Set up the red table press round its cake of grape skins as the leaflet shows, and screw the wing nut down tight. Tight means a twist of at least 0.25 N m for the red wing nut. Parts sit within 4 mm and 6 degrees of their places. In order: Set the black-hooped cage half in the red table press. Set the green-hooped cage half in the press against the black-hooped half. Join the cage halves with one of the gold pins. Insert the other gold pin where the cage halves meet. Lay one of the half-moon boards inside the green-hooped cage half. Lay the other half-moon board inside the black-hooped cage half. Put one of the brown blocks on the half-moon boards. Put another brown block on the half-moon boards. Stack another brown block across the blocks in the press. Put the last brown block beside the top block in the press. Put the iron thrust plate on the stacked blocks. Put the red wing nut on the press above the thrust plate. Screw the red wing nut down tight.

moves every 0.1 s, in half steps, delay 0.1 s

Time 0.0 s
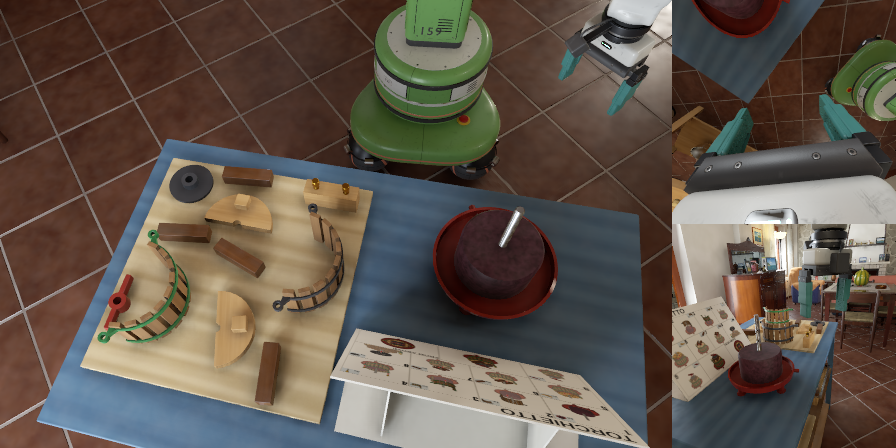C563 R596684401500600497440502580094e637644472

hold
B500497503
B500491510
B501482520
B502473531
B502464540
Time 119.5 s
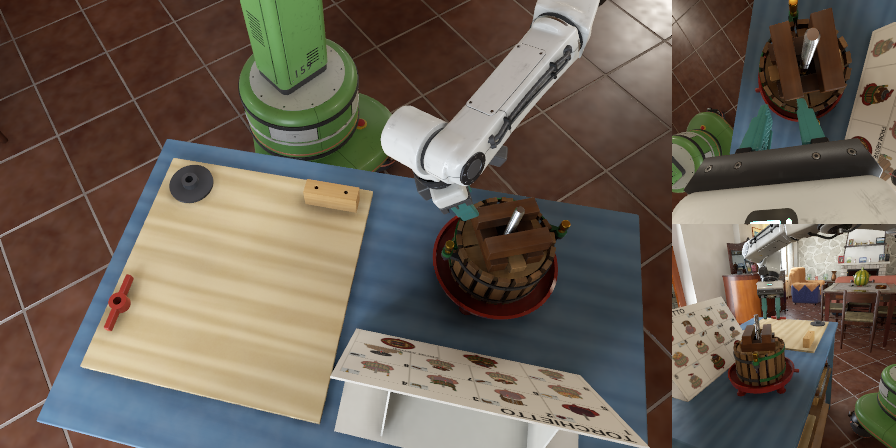C563 R539703359545589506511501401041e573627407

R402524536501530496500
R402524536501532496500
R403528539499532497500
R403528539499532497500
R404526537499532497500e425518465
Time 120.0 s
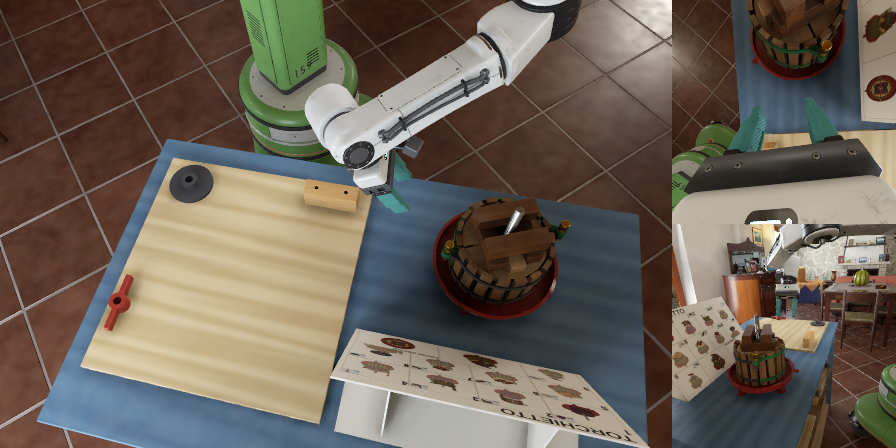C563 R513709369548587493484500401056e559632398

R402528536499532497500e415516465
R402528536499534497500e408502465
R401530538499534497500e397498468
R404526537498532496500e397504475
R403526539497532498500e400520484
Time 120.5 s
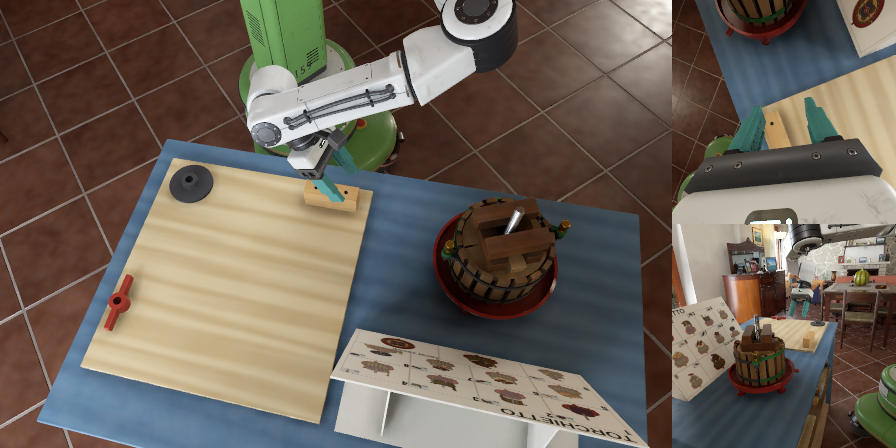C563 R486717379546586477455501411056e535634388

R401526538497532498500e398522490
R401528538498532499500
R401526538499532497500
R401526538497532498500
R399526536497532498500
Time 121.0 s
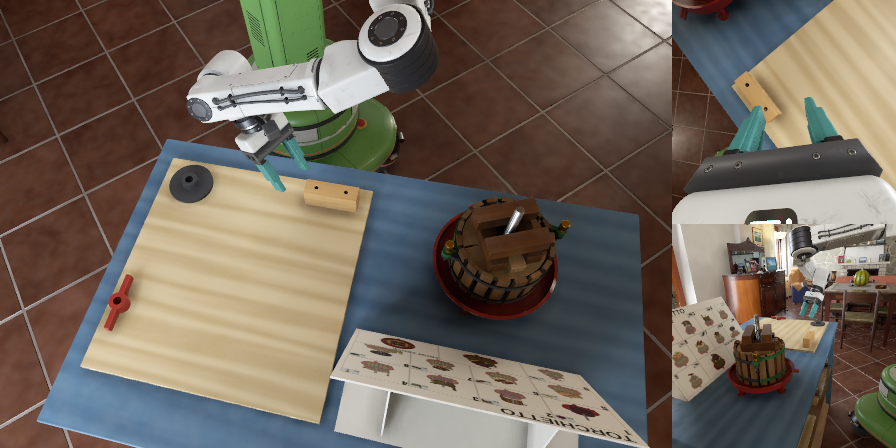C563 R460724389540584462430501428056e508640386

R399528536497532498500e399518522
R398528538496534499500e400514528
R400528539497534501500e406516534
R401528538498532499500e413518538
R399528536498532499500e415514542
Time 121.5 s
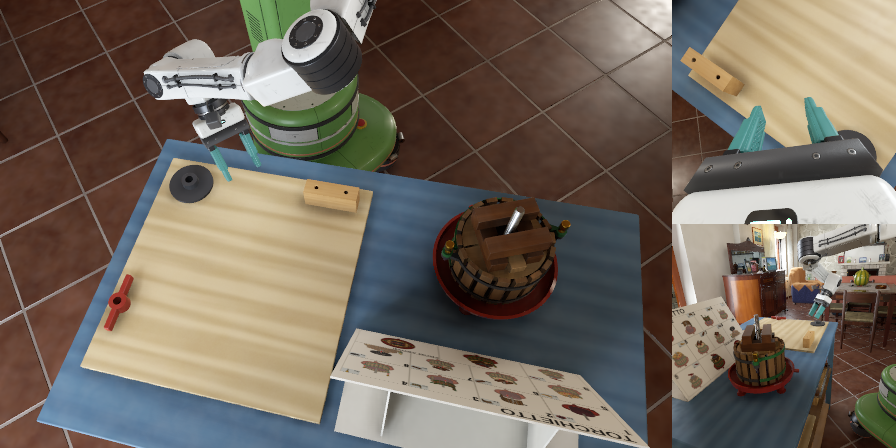C563 R433732399528582449412500453056e481646393

R398528538496532499500
R401530538494532501500
R406530534497532501500
R427528524497526501500e460526538
R451524513499518502500e475522527
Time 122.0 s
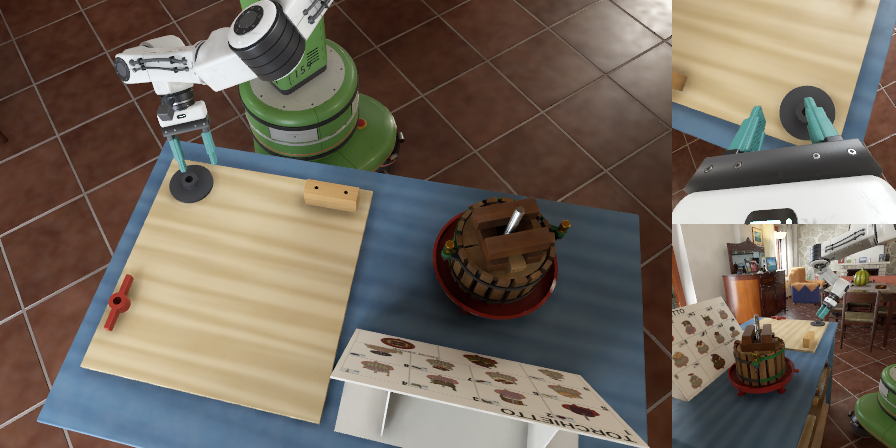C563 R406740409513580441402501480056e459651406

R476516503
hold
hold
hold
R500498500
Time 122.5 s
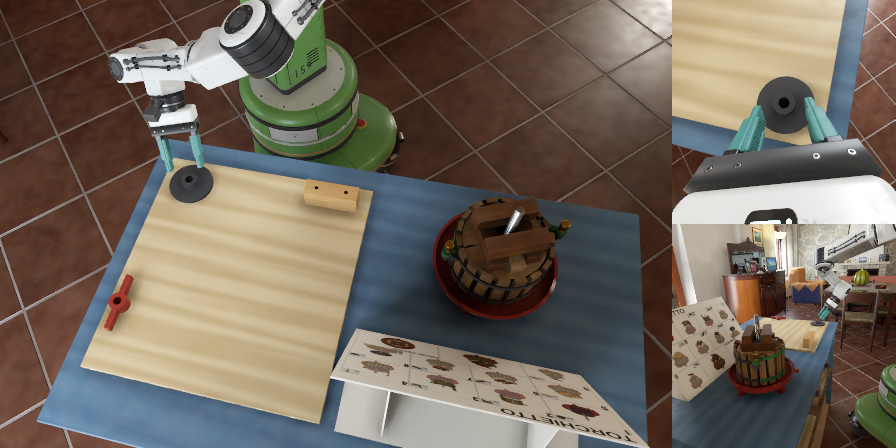C563 R399743410507579440401500488056e456654410

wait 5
R501500498
hold
hold
hold
R501514488498500499500
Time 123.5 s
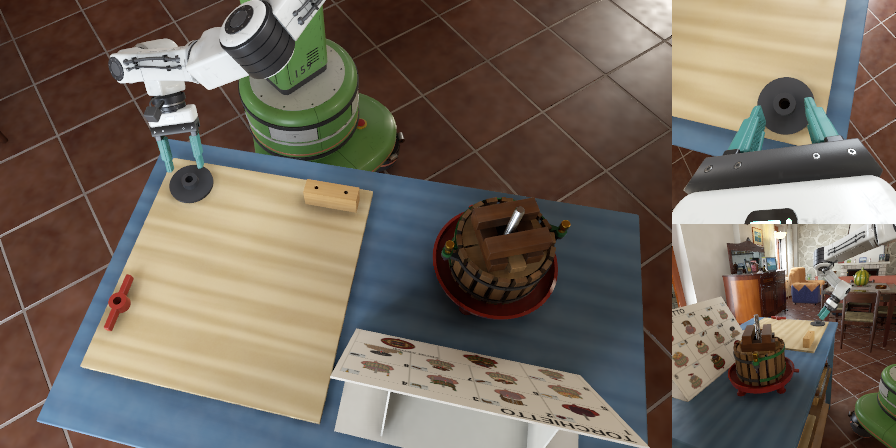C563 R399743410507579440401500488056e456654409

R503528478
R505532474
R503526478500500500460
R502516487499500502460
R501506496500502500460
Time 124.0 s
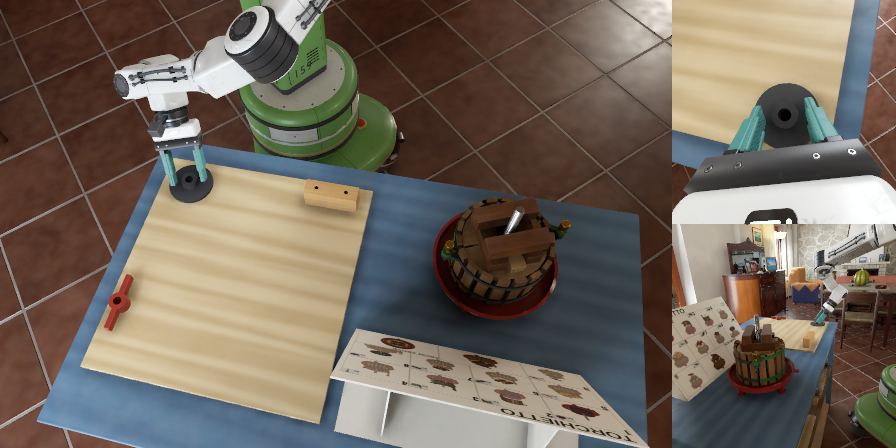C563 R400750405508579439401500488056e457657410

hold
R500500500500500500500
hold
R500500500500500500460
R500498500500500500460
